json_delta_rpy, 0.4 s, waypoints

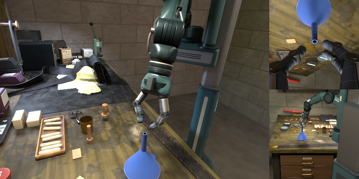R -15 637 166, 1 32 -95, -100 3 0, 25, tips 0 -20 122, 10 20 123, -10 20 123. Camera -163 968 414, 46 -79 -40, -85 -52 4

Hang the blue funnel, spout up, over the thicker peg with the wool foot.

{"arm": {"position": {"x": 0.0, "y": 7.9, "z": -52.6}, "rotation": {"roll": 0.2, "pitch": 0.0, "yaw": 0.0}, "thumb": {"thumb_x": 0.0, "thumb_y": -0.3, "thumb_z": 0.1}, "index": {"index_x": 0.0, "index_y": 0.3, "index_z": 0.1}, "middle": {"middle_x": 0.0, "middle_y": 0.3, "middle_z": 0.1}}}
